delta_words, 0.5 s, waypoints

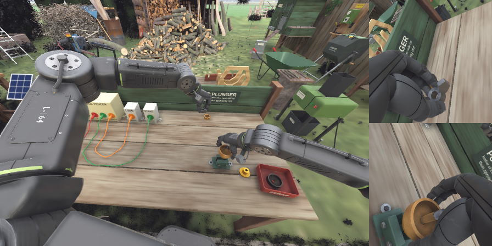R 176 455 290, 5 100 1, -52 2 86, 63, tips 12 1 104, 20 77 105, 6 77 105, -8 34 53, -18 33 47. L 84 358 450, 0 100 0, -81 0 -58, 14, tips 13 -24 105, 20 -51 106, 5 -50 105, -9 -36 47, -18 -35 43. Base. Camera 571, 0 70 71, 100 0 0

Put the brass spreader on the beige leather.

R right 20 up 48 near 9 close 19t500511500i500488500m500490500r500500502l501499502 L right 0 close 14t501490498i499507498m500504498r500501501l500501501 B500500500
